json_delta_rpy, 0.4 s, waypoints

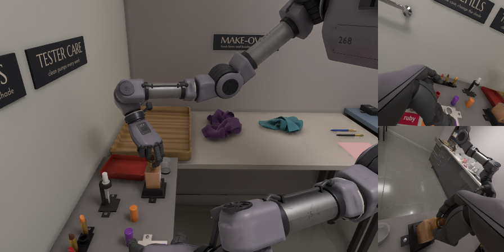R 537 -297 126, 0 -1 -100, -36 93 -1, 24, tips 15 26 124, 22 64 125, 5 66 125, -12 43 56, -28 41 51. L 623 26 147, -11 -81 -58, -99 14 0, 54, tips 15 0 124, 25 -93 126, 5 -43 74, -11 -40 66, -27 -38 59. Base. Camera 710 364 574, -38 -82 -43, -91 41 2

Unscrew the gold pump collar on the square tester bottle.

{"right": {"position": {"x": 0.2, "y": 0.1, "z": -4.2}, "rotation": {"roll": 0.0, "pitch": 0.1, "yaw": -3.7}, "grip": 0.28, "thumb": {"thumb_x": -0.1, "thumb_y": -1.6, "thumb_z": 0.1}, "index": {"index_x": 0.1, "index_y": 1.6, "index_z": 0.1}, "middle": {"middle_x": 0.0, "middle_y": 1.7, "middle_z": 0.2}, "ring": {"ring_x": 0.1, "ring_y": 0.0, "ring_z": -0.1}, "little": {"little_x": 0.4, "little_y": -0.7, "little_z": -0.4}}, "left": {"thumb": {"thumb_x": 0.1, "thumb_y": 0.0, "thumb_z": 0.0}, "index": {"index_x": 0.3, "index_y": -0.2, "index_z": 0.0}, "middle": {"middle_x": 0.0, "middle_y": 0.0, "middle_z": 0.1}, "ring": {"ring_x": -0.1, "ring_y": 0.0, "ring_z": 0.1}, "little": {"little_x": -0.3, "little_y": -0.1, "little_z": -0.1}}, "base": {"forward": 0.0, "left": -0.1, "turn_left": 0.0}}
